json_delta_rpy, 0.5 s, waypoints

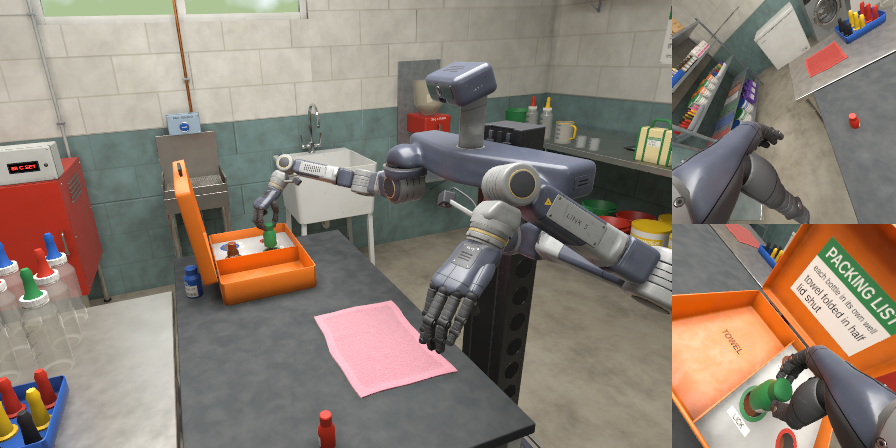R 374 -654 149, 0 0 -100, 98 22 0, 27, tips 15 25 124, 24 68 125, 6 67 125, -10 43 56, -22 42 51. L 407 373 326, -3 0 -100, -98 -18 3, 96, tips 15 12 123, 21 -106 124, 4 -106 125, -13 -107 122, -28 -104 102. Base. Camera 835 834 741, -42 -83 -36, -89 46 -4

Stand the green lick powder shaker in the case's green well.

{"right": {"position": {"x": -2.7, "y": -0.9, "z": -40.0}, "rotation": {"roll": 0.0, "pitch": -0.4, "yaw": 0.0}, "grip": 0.13, "thumb": {"thumb_x": 1.5, "thumb_y": 17.0, "thumb_z": -4.5}, "index": {"index_x": -1.3, "index_y": -9.2, "index_z": -2.2}, "middle": {"middle_x": -0.3, "middle_y": -8.3, "middle_z": -2.9}, "ring": {"ring_x": -0.2, "ring_y": 0.0, "ring_z": -0.3}, "little": {"little_x": 0.7, "little_y": -0.5, "little_z": 0.3}}, "left": {"position": {"x": -0.1, "y": 0.6, "z": -0.3}, "rotation": {"roll": -0.2, "pitch": -0.3, "yaw": -0.5}}, "base": {"forward": -0.4, "left": -0.6, "turn_left": 0.0}}
